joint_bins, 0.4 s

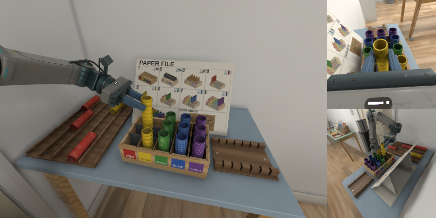R joints -38 6 -30 108 -65 86 -66, 470 -134 184, 4 -92 -38, -100 -4 -2, 29. Torso joints 230. Camera 95 -320 427, 80 26 -54, 30 -95 -1

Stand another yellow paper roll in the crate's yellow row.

131 127 126 132 123 123 126 52 128
